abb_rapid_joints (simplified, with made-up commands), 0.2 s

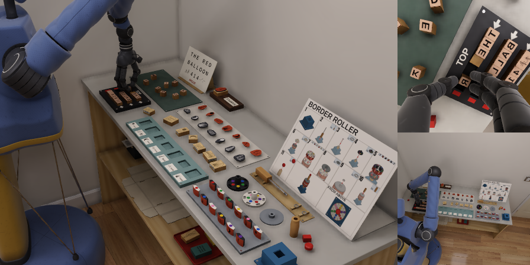R joints 131 -7 -121 119 -42 21 -3, 502 183 39, -1 -2 -100, -81 -59 2, 25, tips 0 -24 176, 15 23 178, -15 24 178. Torso joints 535. Base. Camera 147 -1937 1065, 27 81 -52, 95 -32 0
MoveAbsJ [130.6,-6.5,-120.8,119.4,-42.0,20.9,-2.9], v10, fine, tool0;
g_MoveTo 24.7;
Set_thumb [0.0,-24.0,176.3];
Set_index [15.2,22.7,177.8];
Set_middle [-15.2,23.6,178.3];
Set_torso [535.3];
Set_base [0.0,0.0,0.0];

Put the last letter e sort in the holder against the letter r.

MoveAbsJ [131.8,-5.9,-120.1,119.5,-42.2,22.3,-2.9], v80, fine, tool0;
g_MoveTo 25.4;
Set_thumb [0.0,-25.1,176.3];
Set_index [15.2,23.8,177.8];
Set_middle [-15.2,23.6,177.5];
